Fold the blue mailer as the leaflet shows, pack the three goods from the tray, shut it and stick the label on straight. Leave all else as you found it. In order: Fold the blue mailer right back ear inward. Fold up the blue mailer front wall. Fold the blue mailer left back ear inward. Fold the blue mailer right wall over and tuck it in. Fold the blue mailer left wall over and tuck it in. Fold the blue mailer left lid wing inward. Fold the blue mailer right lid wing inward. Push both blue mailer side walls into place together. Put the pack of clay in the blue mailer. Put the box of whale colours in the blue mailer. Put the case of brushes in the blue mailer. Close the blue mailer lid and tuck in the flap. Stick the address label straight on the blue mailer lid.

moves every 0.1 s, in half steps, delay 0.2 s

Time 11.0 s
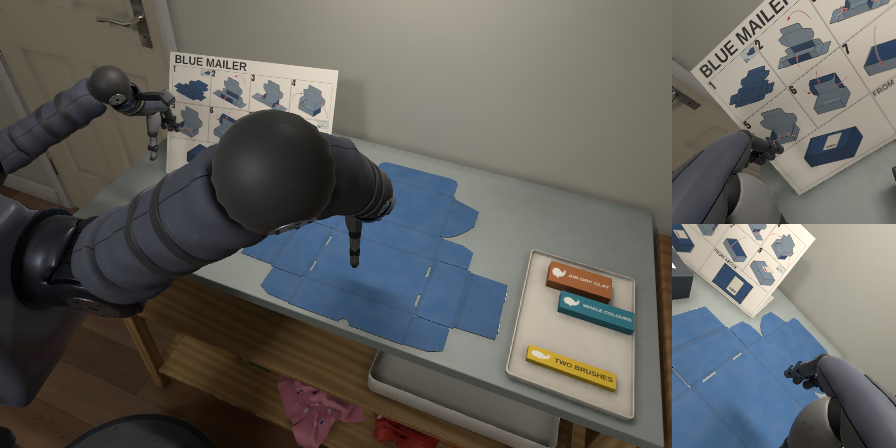C544 R515660406500600500517500598096t515488623i521606624m504606625r487607622l472604602e491561325 L404668492500600500483500402096t515512623i521394624m504394625r487393622l472396602e329652443

hold
B500500502
B500500509
B500500519
B500500529
R497500503 L496500502 B500500538
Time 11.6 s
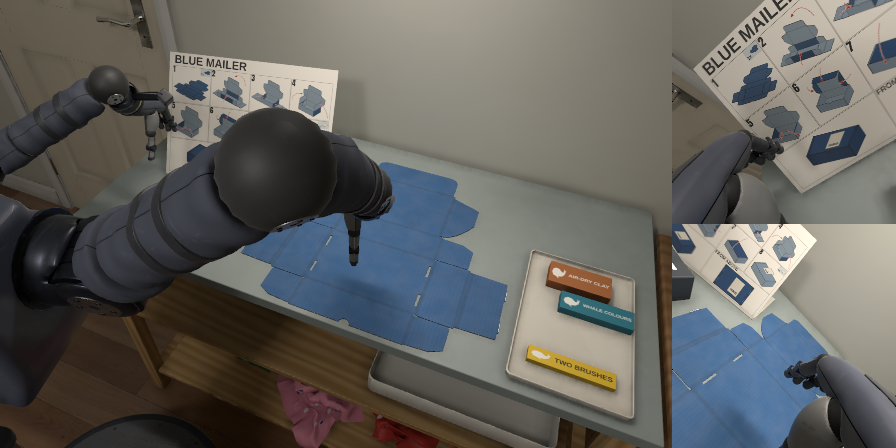C544 R513660410500600500515500599096t515488623i521606624m504606625r487607622l472604602e491561328 L400668492500600500485500401096t515512623i521394624m504394625r487393622l472396602e327652442

B500500546
L497500500 B500500553
R499498502 B500500559
B500500566
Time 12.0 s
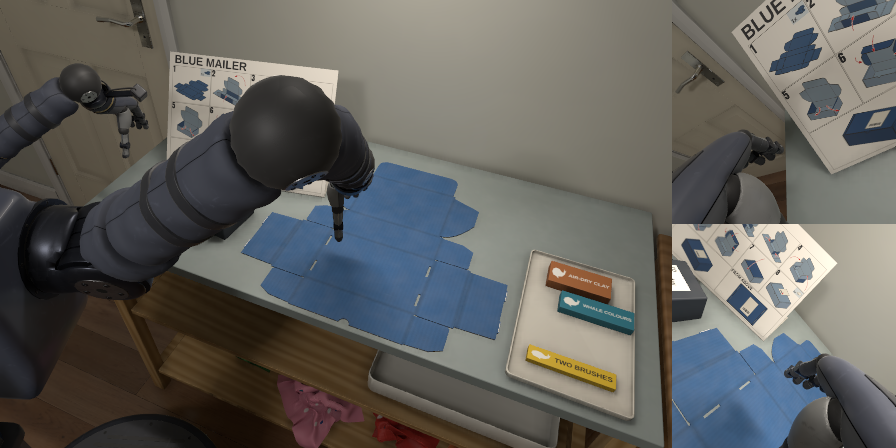C544 R503660427500600500502500600096t515488623i521606624m504606625r487607622l472604602e492561344 L380668494500600500498500400096t515512623i521394624m504394625r487393622l472396602e314652435

L497500500 B500500571
R497500500 B500500576
B500500579
B500500581
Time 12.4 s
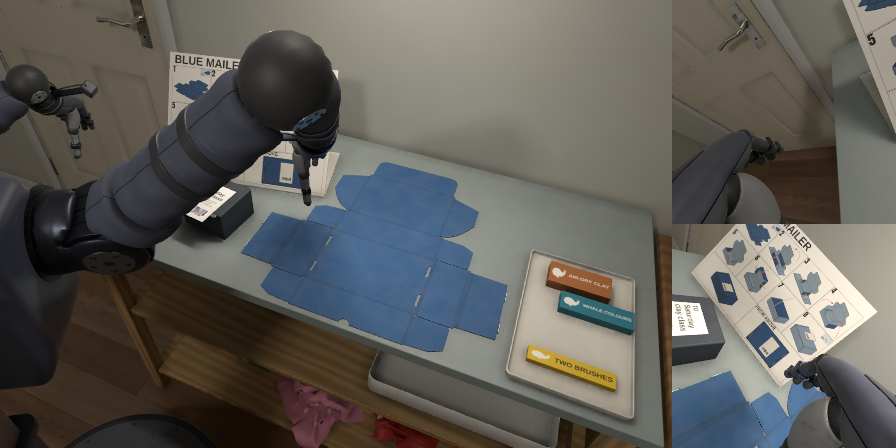C544 R482660452500600500481500598096t515488623i521606624m504606625r487607622l472604602e489561368 L347668492500600500519500402096t515512623i521394624m504394625r487393622l472396602e295652420

B500500582
B500500583
B500500582
B500500580
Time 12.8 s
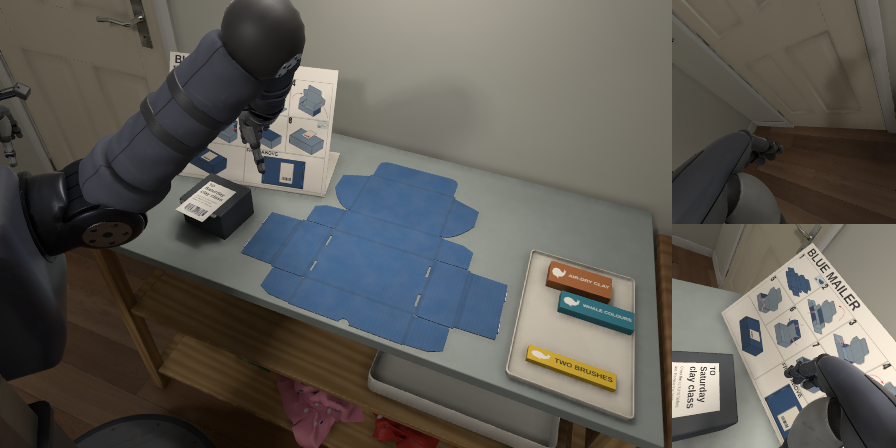C544 R452660475500600500457500590096t515488623i521606624m504606625r487607622l472604602e479561395 L312668480500600500543500410096t515512623i521394624m504394625r487393622l472396602e279652398

B500500576
B500500572
B500500567
B500500562
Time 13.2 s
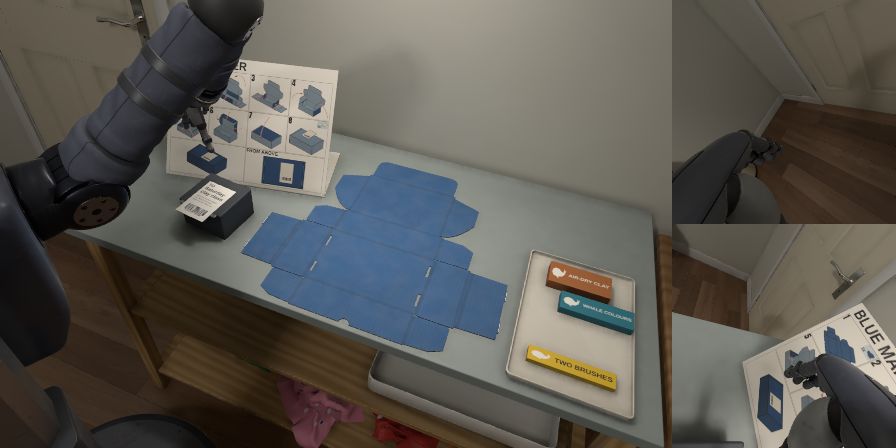C544 R419660488500600500438500578096t515488623i521606624m504606625r487607622l472604602e464561417 L282668462500600500562500422096t515512623i521394624m504394625r487393622l472396602e269652374

R501500498 B500500555
B500500547
B500500538
R503500500 L503498500 B500500529
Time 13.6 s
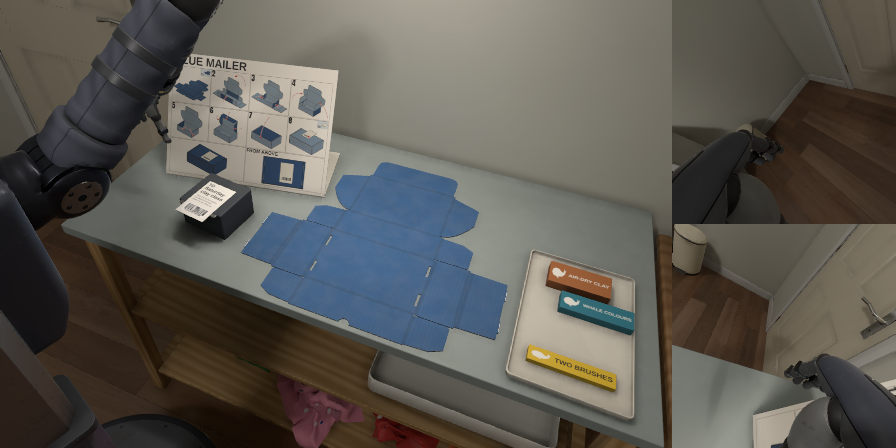C544 R394660493500600500426500567096t515488623i521606624m504606625r487607622l472604602e450561431 L263668444500600500574500433096t515512623i521394624m504394625r487393622l472396602e265652355

L503500503 B500500520
R503500500 B500500511
R503500500 L502500501 B498500504
B492500500
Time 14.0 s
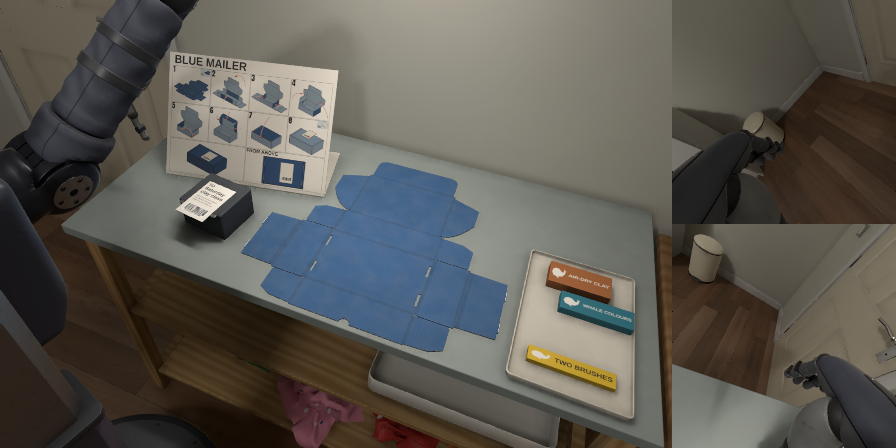C544 R384660494500600500421500562096t515488623i521606624m504606625r487607622l472604602e444561435 L256668437500600500579500438096t515512623i521394624m504394625r487393622l472396602e264652348

B484500499
B474500499
B465500500
B456500500
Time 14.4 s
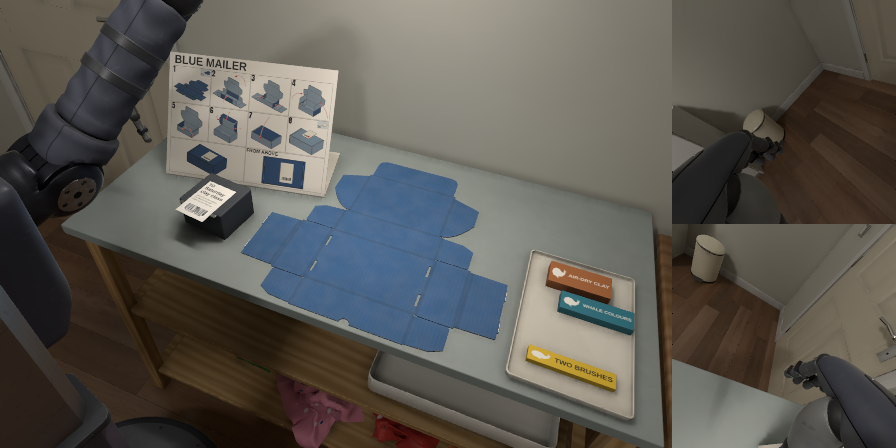C544 R389660491500600500421500562096t515488623i521606624m504606625r487607622l472604602e449561431 L261668433500600500579500438096t515512623i521394624m504394625r487393622l472396602e269652344

B449500500
B443500500
B438500500
B434500499
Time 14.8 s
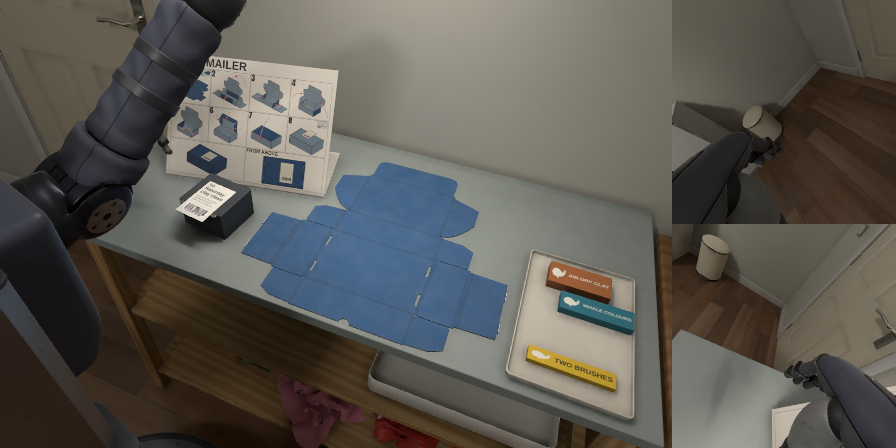C544 R406660477500600500421500562096t515488623i521606624m504606625r487607622l472604602e466561418 L278668420500600500579500438096t515512623i521394624m504394625r487393622l472396602e286652331

R501498498 L501498498 B432500499
B430500499
B430500500
B432500500
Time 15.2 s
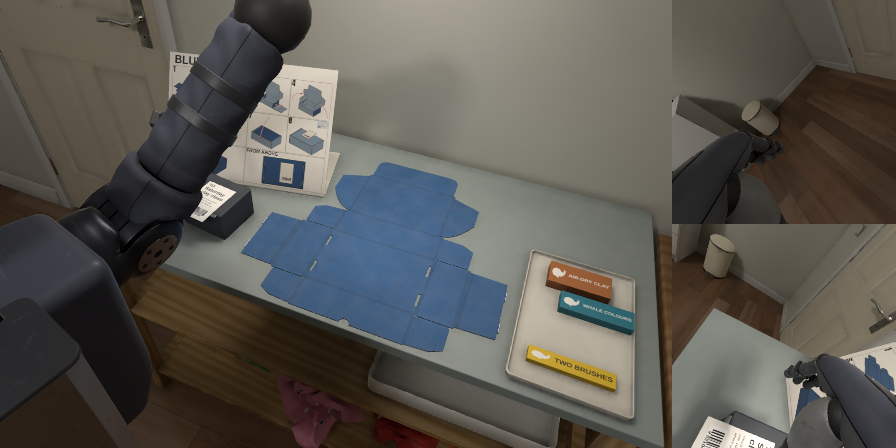C544 R429660459500600500421500562096t515488623i521606624m504606625r487607622l472604602e489561400 L301668402500600500579500438096t515512623i521394624m504394625r487393622l472396602e309652313

B434500500
B438500499
B443500499
B450500500
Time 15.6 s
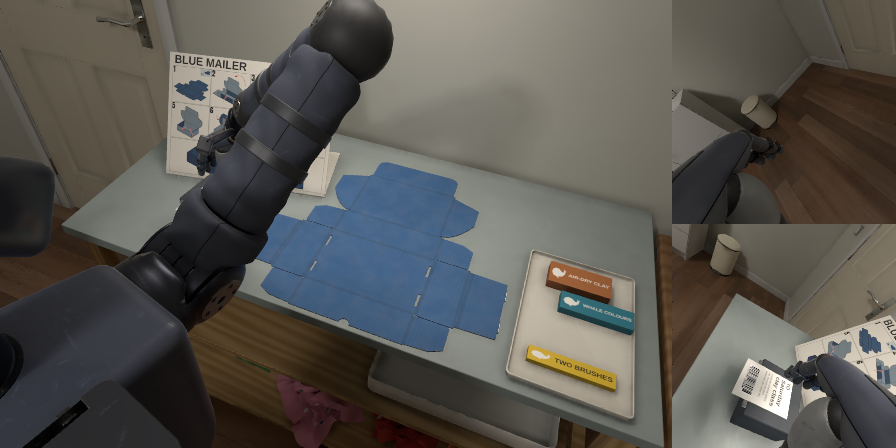C544 R452660441500600500421500562096t515488623i521606624m504606625r487607622l472604602e512561382 L324668384500600500579500438096t515512623i521394624m504394625r487393622l472396602e332652296

B457500500
B465500500
B473500500
B482500500
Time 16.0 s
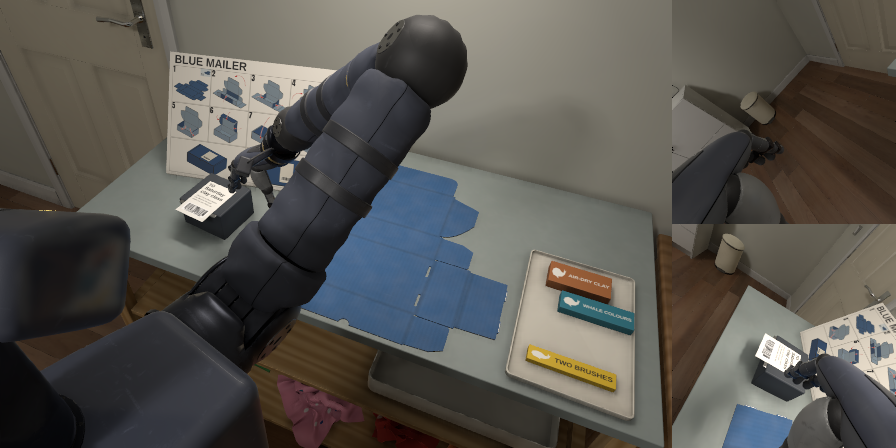C544 R467660429500600500421500562096t515488623i521606624m504606625r487607622l472604602e527561370 L339667372500600500579500438096t515512623i521394624m504394625r487393622l472396602e347652284

hold
B499500497
B500500491
B500500482
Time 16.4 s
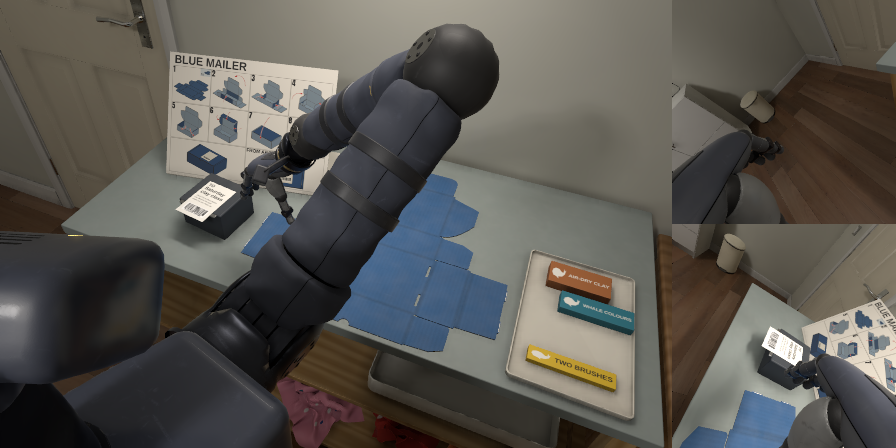C544 R471660427500600500422500562096t515488623i521606624m504606625r487607622l472604602e531561367 L343668370500600500578500438096t515512623i521394624m504394625r487393622l472396602e350652281

B500500473
R507498498 L506496500 B500500466
B500500459
B500500452
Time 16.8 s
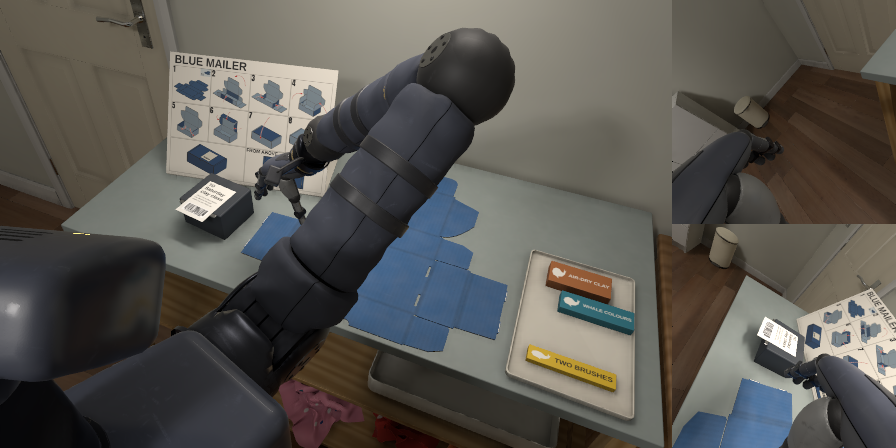C544 R482660426500600500426500568096t515488623i521606624m504606625r487607622l472604602e538561362 L350668378500600500574500432096t515512623i521394624m504394625r487393622l472396602e351652289

R500500500 L502500501 B500500446
B500500440
B500500434
R501500498 B500500429
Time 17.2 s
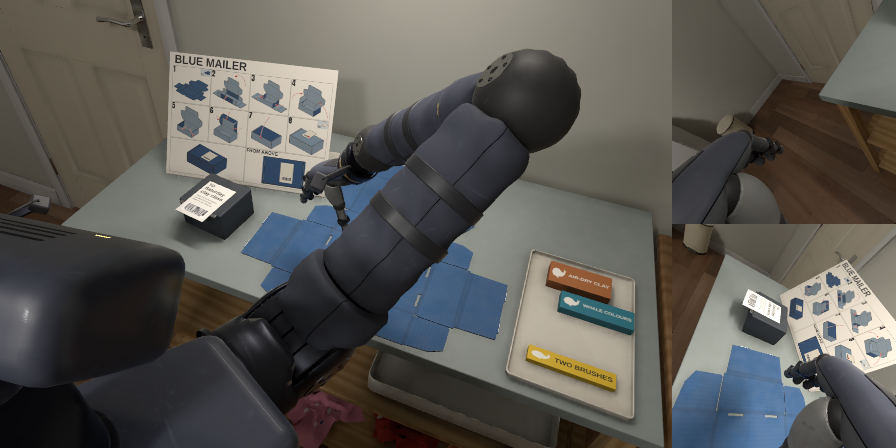C544 R506660421500600500438500578096t515488623i521606624m504606625r487607622l472604602e551561349 L368668395500600500562500422096t515512623i521394624m504394625r487393622l472396602e355652307

R501500498 L500500500 B500500426
B500500422
B500500419
B500500417
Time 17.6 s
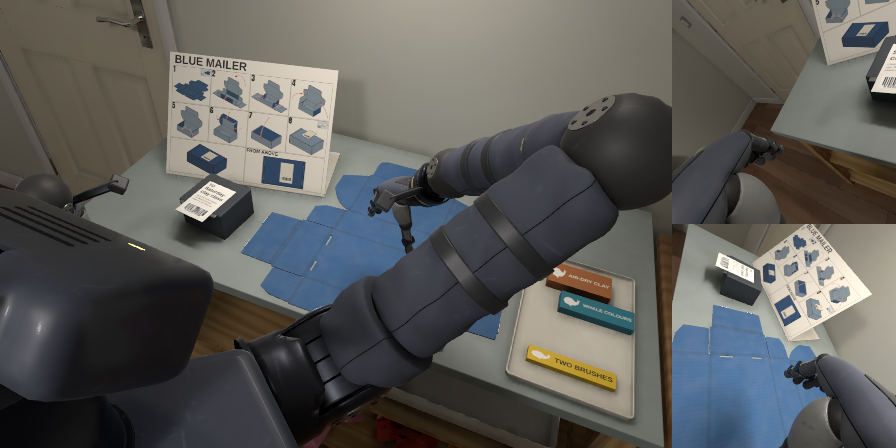C544 R537660407500600500457500590096t515488623i521606624m504606625r487607622l472604602e565561327 L397668413500600500543500410096t515512623i521394624m504394625r487393622l472396602e365652330

B500500416
L500500500 B500500416
B500500416
B500500417
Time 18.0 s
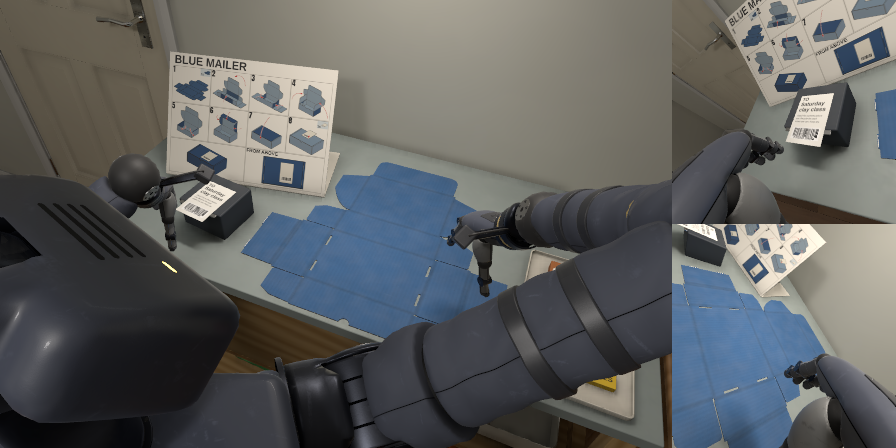C544 R568660384500600500480500598096t515488623i521606624m504606625r487607622l472604602e575561300 L434668425500600500520500402096t515512623i521394624m504394625r487393622l472396602e382652352

B500500419
B500500422
B500500425
B500500429
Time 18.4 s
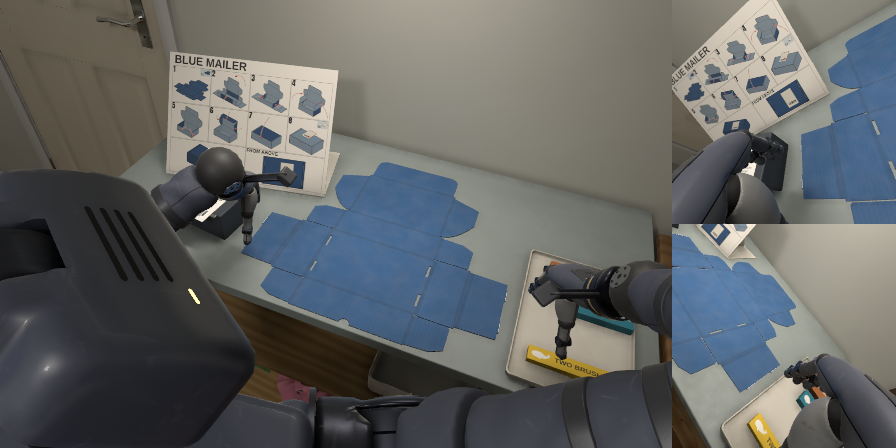C544 R592660355500600500505500600096t515488623i521606624m504606625r487607622l472604602e578561272 L471668427500600500495500400096t515512623i521394624m504394625r487393622l472396602e403652369

B500500434
B500500440
B500500446
B500500453
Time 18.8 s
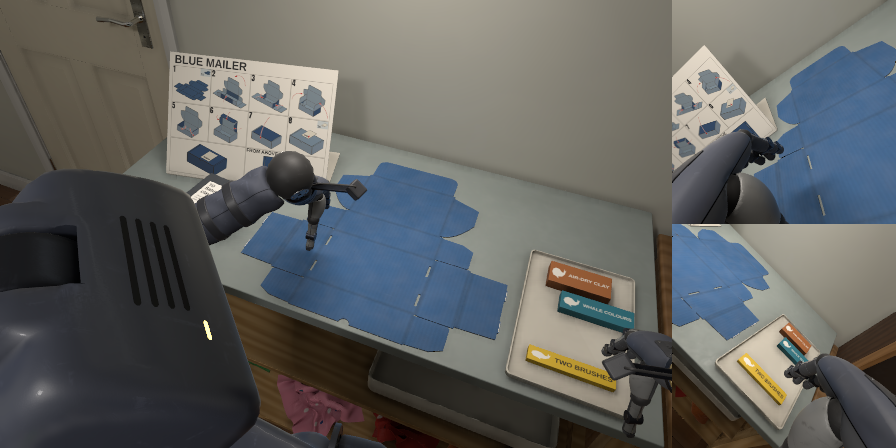C544 R605660328500600500525500597096t515488623i521606624m504606625r487607622l472604602e575561249 L501668422500600500475500403096t515512623i521394624m504394625r487393622l472396602e423652379

R499500502 L497500500 B500500460
B500500467
B500500474
R499498502 B500500482
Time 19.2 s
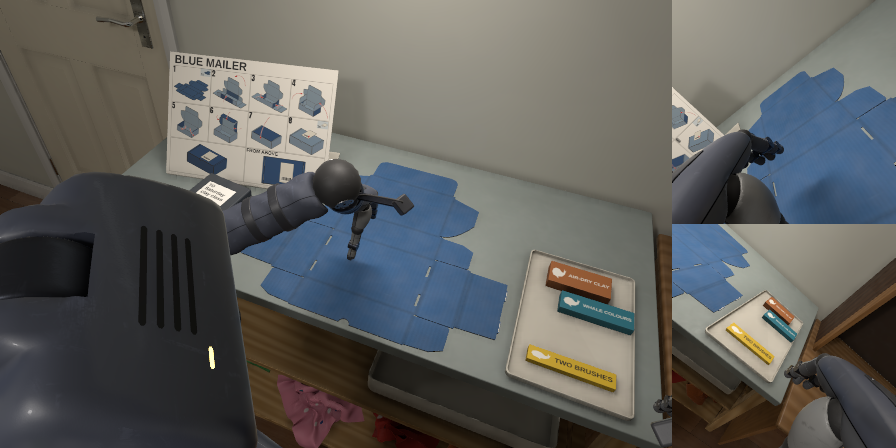C544 R611660310500600500537500593096t515488623i521606624m504606625r487607622l472604602e571561235 L519668416500600500463500407096t515512623i521394624m504394625r487393622l472396602e436652383

L497500500 B500500490
R499498504 L496500502
hold
hold
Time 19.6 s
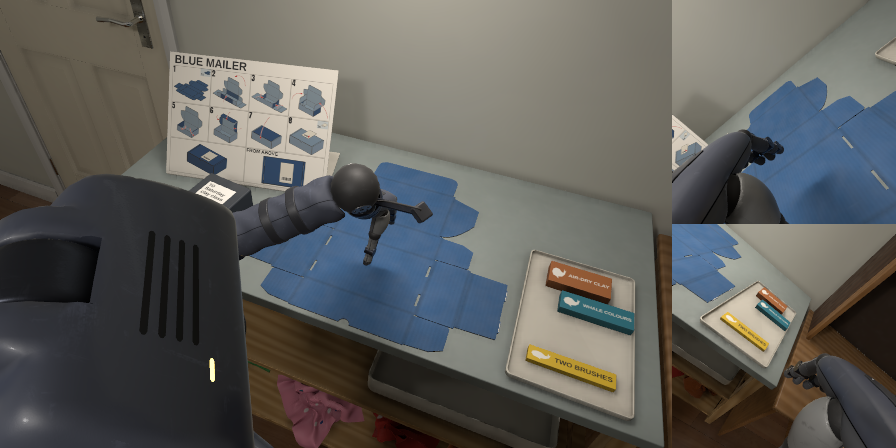C544 R612660304500600500540500592096t515488623i521606624m504606625r487607622l472604602e569561231 L524668414500600500460500408096t515512623i521394624m504394625r487393622l472396602e440652384

hold
hold
R500500500
R499500507503498500500
R499500520508498499500
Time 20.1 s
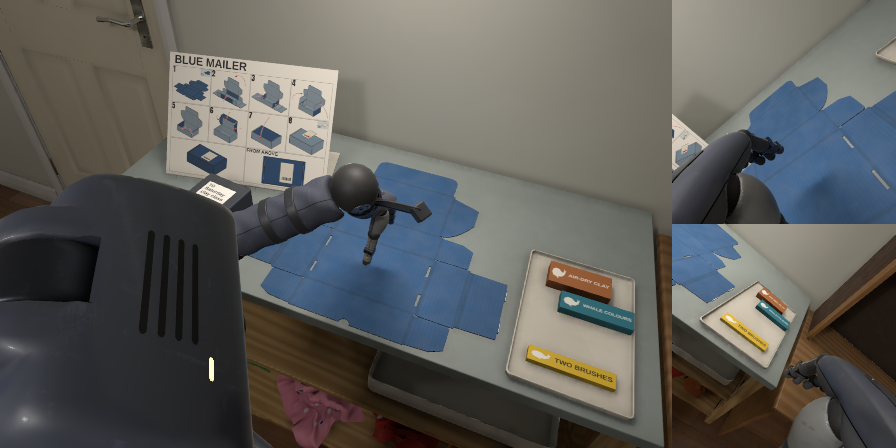C544 R612660305500600500540500592096t515488623i521606624m504606625r487607622l472604602e569561232 L524668414500600500460500408096t515512623i521394624m504394625r487393622l472396602e440652384

R498500533515496497500
R499498544520494496500
R498496557524492494500
R498492570531494492500
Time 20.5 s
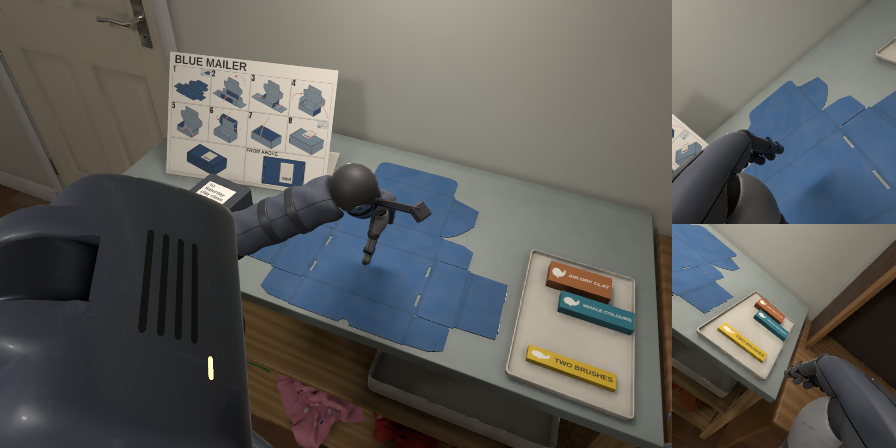C544 R611660312501600510537490592096t515488623i521606624m504606625r487607622l472604602e573566229 L524668414500600500460500408096t515512623i521394624m504394625r487393622l472396602e440652384

R497488580535496490500
R498482585536496489500
R498478588536498489500e546580495
R496476590536502489500e548594497
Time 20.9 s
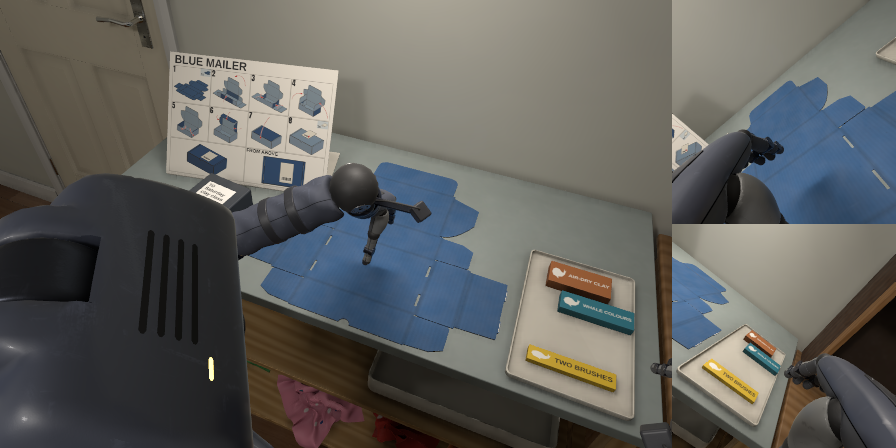C544 R611657329507594533532466589096t515488623i521606624m504606625r487607622l472604602e581577228 L524668414500600500460500408096t515512623i521394624m504394625r487393622l472396602e440652384

R495476591533506489500e550604509
R494478590529508491500e548604521
R490480584522508493500e543604532
R486488580517508493500e539602544
